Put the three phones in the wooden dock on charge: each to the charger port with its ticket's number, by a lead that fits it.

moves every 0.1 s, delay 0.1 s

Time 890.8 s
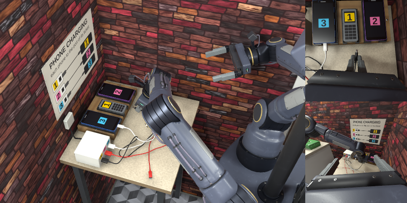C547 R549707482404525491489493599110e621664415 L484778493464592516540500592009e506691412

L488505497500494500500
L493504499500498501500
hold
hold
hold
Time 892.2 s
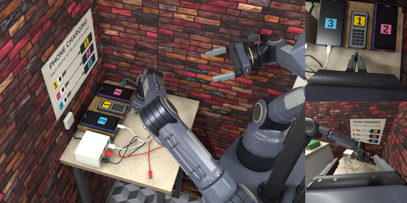C547 R549707482404525491489493599110e621664415 L478780492465593512530499595009e504694413

L490499503
L488499503
L486500503
L487500502
hold
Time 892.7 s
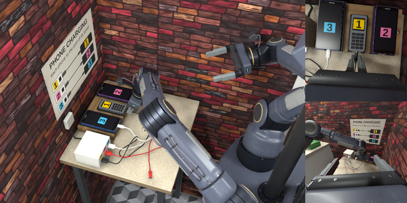C547 R550707481404525491489493599110e621664416 L475780493467594511530500595009e503697414

L496499500
L500499499
L502499498
L503499497
hold
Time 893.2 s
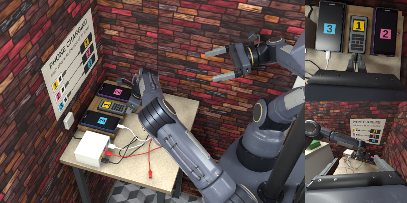C547 R549707482404525491489493599110e621664416 L475780493466593512530499595009e503696414

L503498499
hold
hold
L501499499
hold
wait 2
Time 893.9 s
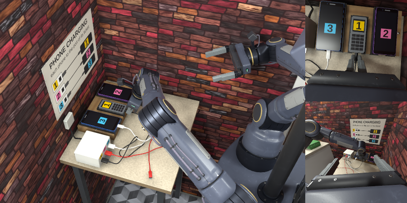C547 R549707482404525491489493599110e621664415 L475780493465593512530499595009e504696414

L501499499
hold
hold
hold
L501499499500500500510
L501499499500500500509
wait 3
L500499499
L501496498
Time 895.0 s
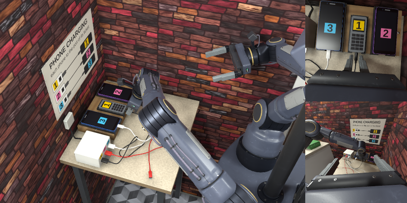C547 R549707482404525491489493599110e621664415 L475780493465593512530499595018e504696414

L507486492500499500500
L514475484500495500500
L517473473500484500500
L517479465500473500503
L514486462500467500500
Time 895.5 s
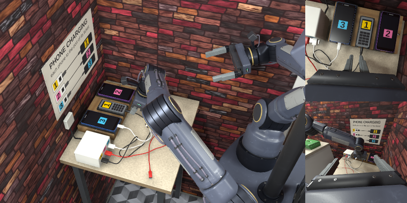C547 R549707482404525491489493599110e621664415 L480771485464593507516499599018e507688409

L513491461499464500504
L512495460499463500500e508489493
L512497460499464500500e504491492
L512500458499464500500
L513501458500465500503
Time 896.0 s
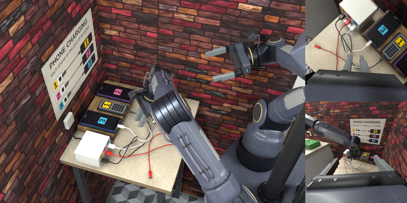C547 R549707482404525491489493599110e621664416 L487768465467593483455500589022e512680405

L513504457500464500500
L513505459499465500500
L512507461499465499500
L512508462499464499500
L511509464500464500500e495496487
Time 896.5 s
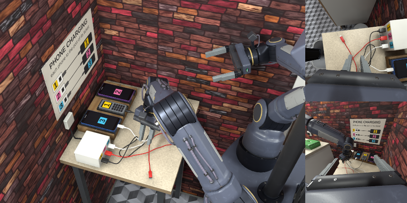C547 R549707482404525491489493599110e621664416 L493771444484593467411500545025e514675399

L511511467500466500500e496497488
L509513470500471500500e502495493
L508514474499479500500e509494500
L506514481500488500500e510495504
L503512487500495500500e509498506
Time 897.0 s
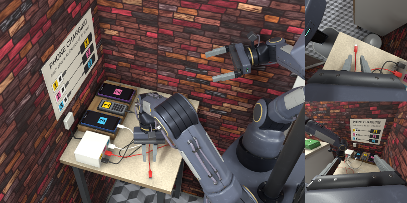C547 R549707482404525491489493599110e621663416 L497778429502592462400500496025e514672395

L501507493
L501502497
hold
hold
hold
L501506497e503501505
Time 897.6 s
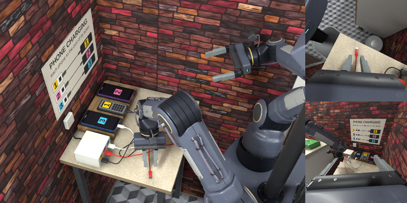C547 R549707482404525491489493599110e621664416 L498780426503593462400500493025e517672396

L500513494e506502511
L500516492e507502513
L500515493500499500475e507502513
L501511494e505502510
L501507496e504502507
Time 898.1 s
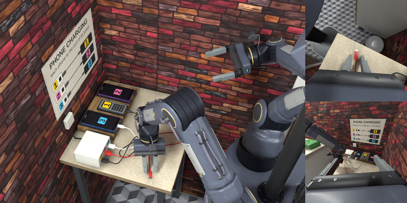C547 R549707482404525491489493599110e621664416 L498787424503592462400500493025e519672401

hold
L501501499
hold
hold
L501487506500503500500
L501474516500507500500
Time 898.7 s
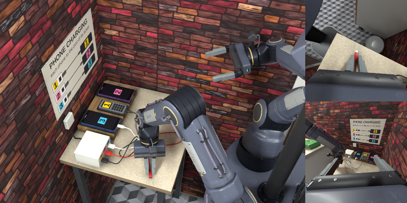C547 R549707482404525491489493599110e621664416 L498788423503592462400500493011e520673403

L501470529500517500500
L500474539500528500500
L500481545500534501500
L500486547500535501500
L499490551500536500500
